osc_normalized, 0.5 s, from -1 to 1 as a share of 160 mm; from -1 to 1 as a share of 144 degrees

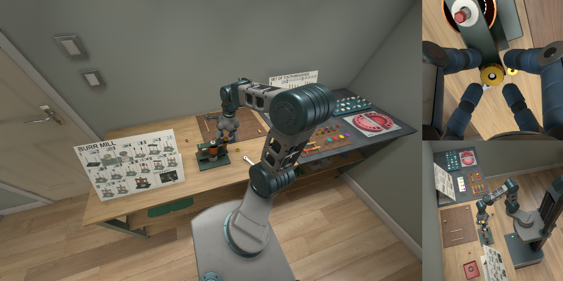R 471 -62 998, 0 0 -100, 43 -90 0, 42, tips 0 -30 158, 30 0 157, 0 31 157, -31 0 158. Base. Head -15 50. Camera 14 143 1562, 62 -17 -76, -26 -97 0

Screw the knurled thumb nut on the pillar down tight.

[0.002, 0.002, 0.000, 0.000, -0.001, 0.434, 0.48, 0.000, 0.000, 0.000, 0.000, 0.000, 0.000, 0.000, 0.000, 0.000, 0.000, 0.000, 0.000, 0.000, 0.000, 0.000, 0.000, 0.000]
